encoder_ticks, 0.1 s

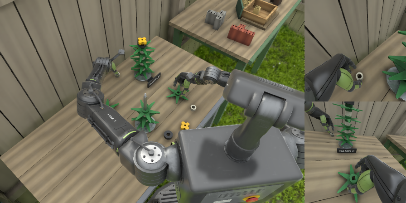R joints 64 28 -77 91 52 -50 60, 542 13 805, -11 39 -91, 97 25 -1, 39, tips 15 10 125, 15 83 126, 6 43 74, -10 40 66, -22 39 60. L joints 83 38 -104 49 89 -30 48, 710 330 803, 15 -36 -92, -91 -40 1, 25, tips 15 -19 124, 15 -75 125, 7 -43 74, -10 -40 66, -22 -39 59. Torso joints 347. Base. Camera -206 264 1730, 59 -9 -80, -12 -99 2
2781,2365,1171,3086,2640,1476,2729,39,15,10,125,15,83,126,6,43,74,-10,40,66,-22,39,60,2989,2484,864,2608,3061,1702,2594,25,15,-19,124,15,-75,125,7,-43,74,-10,-40,66,-22,-39,59,347,0,0,2048

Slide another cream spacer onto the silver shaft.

2781,2365,1171,3086,2640,1476,2728,39,15,10,125,15,83,126,6,43,74,-10,40,65,-21,39,60,2976,2474,863,2600,3052,1714,2602,25,15,-19,124,15,-75,125,6,-43,74,-10,-40,65,-21,-39,60,347,0,0,2048
